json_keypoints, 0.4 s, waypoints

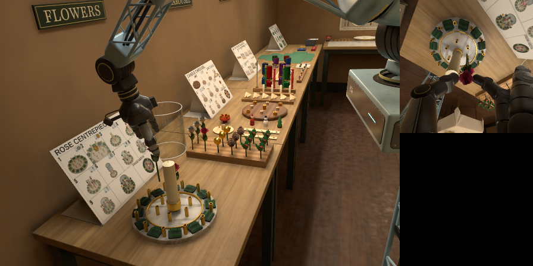R 751 -20 254, -22 -14 -97, 49 -87 1, 29, tips 0 -29 175, 30 111 168, 0 24 177, -30 108 169. Camera 377 817 692, 23 -88 -41, -97 -22 -7
{"arm": {"points": [777.8, -3.4, 369.7, 739.1, 1.6, 253.6, 763.4, -41.1, 254.0], "thumb": [0.0, -28.8, 175.3], "index": [30.3, 111.1, 168.1], "middle": [0.0, 23.6, 177.4], "ring": [-30.3, 107.8, 169.4]}}

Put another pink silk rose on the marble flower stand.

{"arm": {"points": [775.3, 48.0, 343.4, 740.4, 45.4, 227.4, 758.7, 16.7, 227.5], "thumb": [0.0, -25.8, 174.3], "index": [30.3, 114.5, 164.9], "middle": [0.0, 19.6, 176.8], "ring": [-30.3, 107.8, 169.5]}}
